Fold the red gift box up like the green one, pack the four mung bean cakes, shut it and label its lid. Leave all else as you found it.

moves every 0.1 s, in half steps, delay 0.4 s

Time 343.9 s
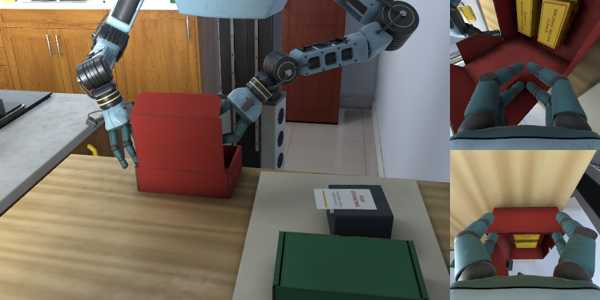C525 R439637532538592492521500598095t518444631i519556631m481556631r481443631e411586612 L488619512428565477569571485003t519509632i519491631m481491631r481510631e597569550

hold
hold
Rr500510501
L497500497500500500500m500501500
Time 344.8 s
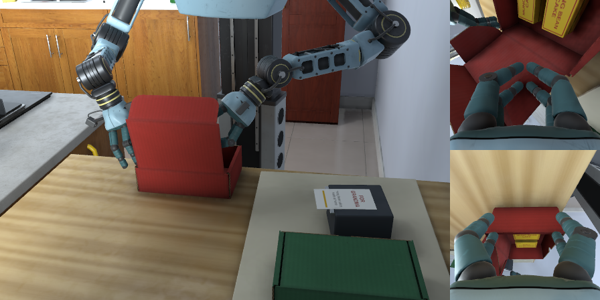C525 R439637532538592492521500598095t518444631i519556631m481556631r481444631e411586612 L485620507429563470569571485003t519509632i519491631m481490631r481510631e594573551

L511498520504506499500
L519496529509510497500
L525496532511512497500
L530498532516516496500
Rr500511502 L533500529518518496500r500501500
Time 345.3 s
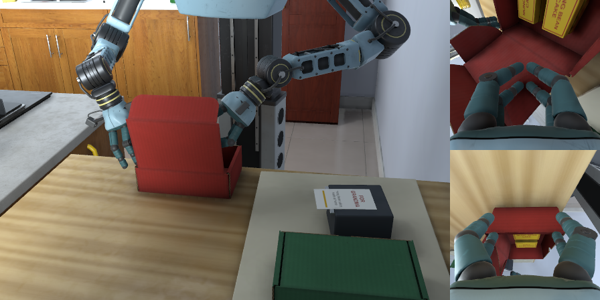C525 R439637532538592492521500598095t518444631i519556631m481556631r481444631e411586612 L485620507429564471569571486003t519509632i519491631m481490631r481509631e594573551

L538500522518518496500
L539500518518518496500
L541500511517518495500
L544500508517518495500
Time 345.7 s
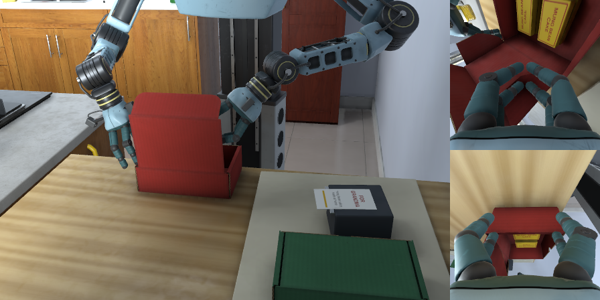C525 R439637532538592492521500598095t518444631i519556631m481556631r481444631e411586612 L488619512428565478569571485003t519509632i519491631m481490631r481509631e599566549

L544502502516516496500
Rr500511503 L545502498514514497500
Rm500488502 L550502494510510499500
L553500491507506499500
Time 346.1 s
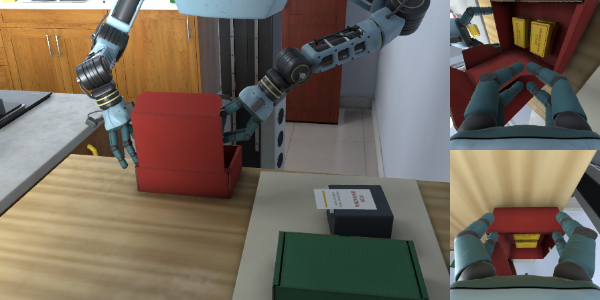C525 R439637531538592492521500598095t518444631i519556631m481557631r481444631e411586612 L496619516428569494569571486003t519509632i519491631m481491631r481510631e603556546

L538500494
L518500496
hold
Rr500511502
